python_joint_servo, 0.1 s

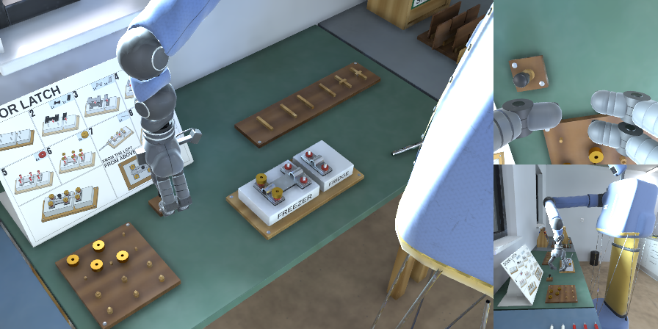R joints 84 13 -112 98 -68 -9 28, 653 69 104, -1 0 -100, -84 54 1, 24, tips 0 -24 159, 15 23 160, -15 23 160. Torso joints 877. Base. Camera 48 766 1111, 36 -61 -71, -86 -52 1
arm.servo_j([1.462, 0.218, -1.955, 1.719, -1.181, -0.161, 0.490])
arm.gripper.move(0.024)
arm.move_thumb(0.000, -0.024, 0.159)
arm.move_index(0.015, 0.023, 0.160)
arm.move_middle(-0.015, 0.023, 0.160)
torso.move(0.877)
base.move(0.000, 0.000, 0.000)

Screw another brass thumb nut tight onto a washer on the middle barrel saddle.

arm.servo_j([1.489, 0.128, -1.983, 1.603, -1.146, -0.098, 0.106])
torso.move(0.875)
